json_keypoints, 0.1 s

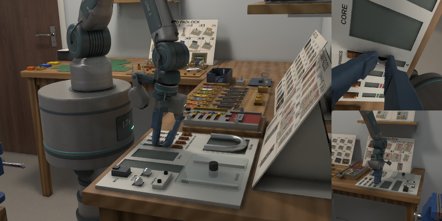R 382 -264 23, -18 0 -98, -98 0 18, 19. Base. Camera 748 -1232 423, -32 90 -29, 95 32 -3
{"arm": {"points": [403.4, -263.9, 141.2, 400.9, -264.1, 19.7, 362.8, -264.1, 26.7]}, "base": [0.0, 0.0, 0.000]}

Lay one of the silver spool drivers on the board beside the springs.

{"arm": {"points": [403.6, -263.2, 138.9, 397.4, -263.5, 18.1, 367.0, -263.6, 23.6]}, "base": [0.1, 0.0, 0.000]}
